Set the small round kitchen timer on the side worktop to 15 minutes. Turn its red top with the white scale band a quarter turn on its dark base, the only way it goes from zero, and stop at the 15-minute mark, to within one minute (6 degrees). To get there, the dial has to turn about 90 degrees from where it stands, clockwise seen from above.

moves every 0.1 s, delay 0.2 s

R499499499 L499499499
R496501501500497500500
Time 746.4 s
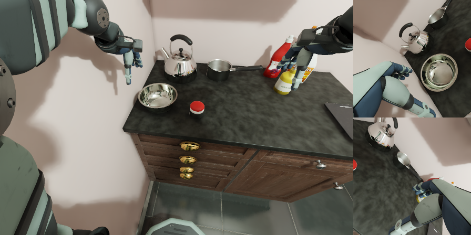C549 R571553335500600500516500599081t513490603i518589604m503590605r489590602e589516249 L465561352500600500485500401081t513510603i518411604m503411605r489410602e468505258

R491503504500493500500 L499500499
R484506508500489500500
R478509512500485500500
R476511513500482500500
R476512513501482500500
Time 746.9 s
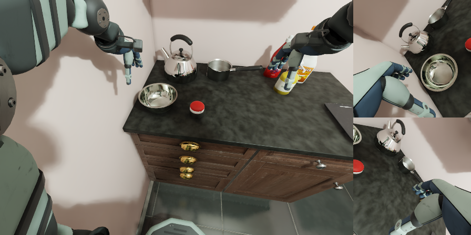C549 R566555338500600500503500600081t513490603i518589604m503590605r489590602e589516251 L465561352500600500485500401081t513510603i518411604m503411605r489410602e467505259

R477512513501482500500
R477513512500481500500
R476513512500481500500
R477514513500482500500
R478515513500482500500
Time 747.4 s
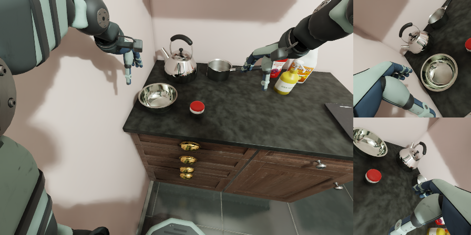C549 R553562345501600500469501595081t513490603i518589604m503590605r489590602e589520258 L465561352500600500485500401081t513510603i518411604m503411605r489410602e467505259

R478515512501482501500
R478515512501482501500
R479516511500482500500
R479517511500482500500
R479518511500482500500
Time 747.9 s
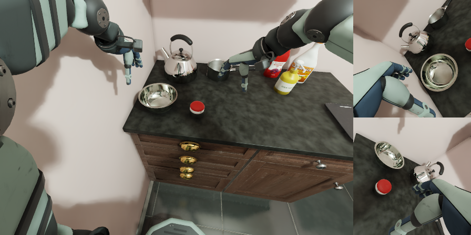C549 R542571353500600500439500579081t513490603i518589604m503590605r489590602e585524268 L465561352500600500485500401081t513510603i518411604m503411605r489410602e467505258

R480519511500482500500
R481520511501482500500
R482520510501482500500
R483521509500482500500
R486519508500484500500
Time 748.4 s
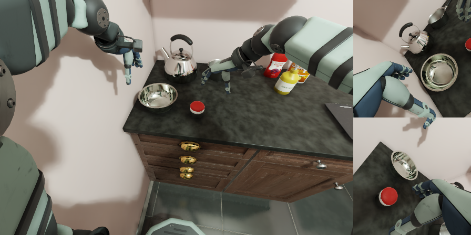C549 R531581359501600500416500554081t513490603i518589604m503590605r489590602e578530279 L465561352500600500485500401081t513510603i518411604m503411605r489410602e468505258

R489515506500488500500
R493508502500493500500
hold
R500500498
hold
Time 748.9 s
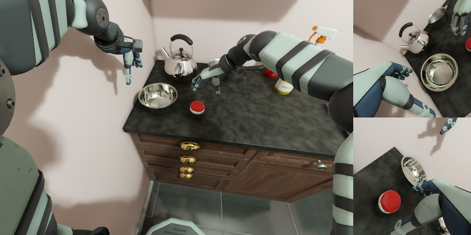C549 R525589362501600500406501533081t513490603i518589604m503590605r489590602e570537287 L465561351500600500485500401081t513510603i518411604m503411605r489410602e468505258

hold
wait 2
R499499498
hold
hold
R499500498500499500500
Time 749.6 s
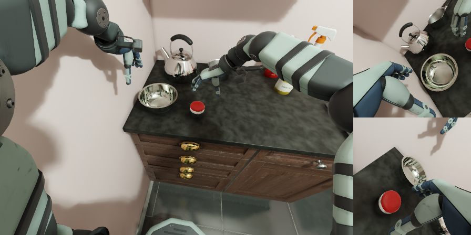C549 R525589362501600500406501534081t513490603i518589604m503590605r489590602e570537287 L465561351500600500485500401081t513510603i518411604m503411605r489410602e468505258

R492506497500495500500t500503501i500497501m500497500r500497500
R485513495500491500500t500510503i500495502
R485520495500489500500t500501500i500499500m500499500r500499500
R489525496500488501500t500504501i500497501m500498500r500499500
R495528498501487501500t500497499i500501499m500499500
R499527499501488500500
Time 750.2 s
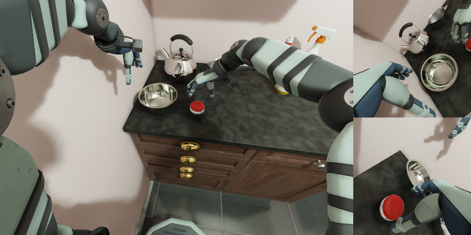C549 R520595361500600500403500523078t513495605i518585606m503587605r490587602e567539289 L465561352500600500485500401081t513510603i518411604m503411605r489410602e468505258

R499521498500492500500
R499513498
R500506499
hold
hold
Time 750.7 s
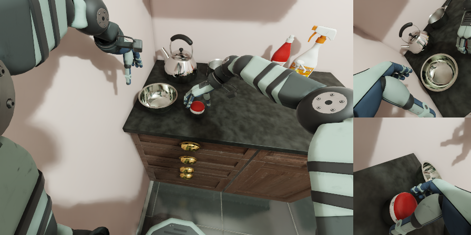C549 R519607361500600500400500506079t512493604i518582606m503586605r490586602e565546293 L465561351500600500485500401081t513510603i518411604m503411605r489410602e468505258

hold
Rt500505501i500502499m500496500r500497500
R500500498t500509501i500498499m500493500r500493500
Rt500511500i500495499m500490500r500491500
Rt500511500i500496499m500490500r500490500
Rt500509500i500497498m500489500r500489500
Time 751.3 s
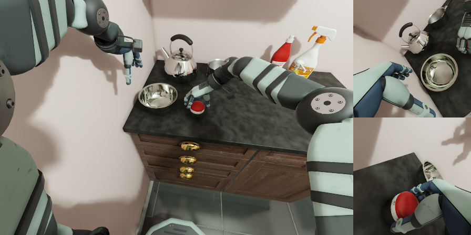C549 R519608361500600500400500506068t513499605i517579607m503581605r490581602e566547293 L465561351500600500485500401081t513510603i518411604m503411605r489410602e468505258

Rt500499500i500496499m500495500r500495500
Ri500497500m500501500r500496500
Rt500513499i500497500m500497499r500499500
Rt501527497i500491500m500494499
Rt502536493i500485499m500490499r500501500
Rt502533493i500484499m500488498r500495499
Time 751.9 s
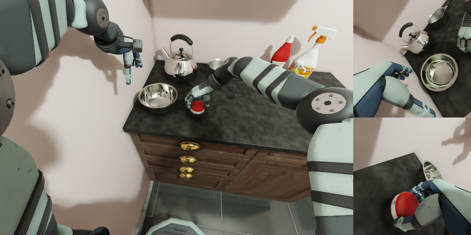C549 R519608361500600500400500506056t513505605i517574606m503575605r490570602e566547293 L465561351500600500485500401081t513510603i518411604m503411605r489410602e468505258

Rt501533492i499481498m501486498
R499500499r500494500
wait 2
Rt501532493i500483498r501495499
Rt500530494i500484499m500488498
Rt500528495i500486499
R500500498t499526496i499487500m500489499
Rt499525496i499488499m501490499r501496500
Rt499524496
R500502499t500526496
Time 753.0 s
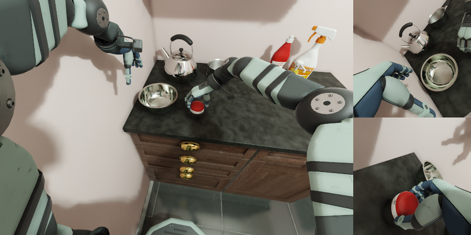C549 R519608361499600500400499506055t513506605i518573606m503574605r489569602e566547293 L465561351500600500485500401081t513510603i518411604m503411605r489410602e468505258

R500504499t500528495i500486499m500489498
R500506498500502500500t500529495m500489499
R500506499500506500500
R500506499499511499500
R500506499499516499500e512501497
R500506499500519500500t500528496i499487500
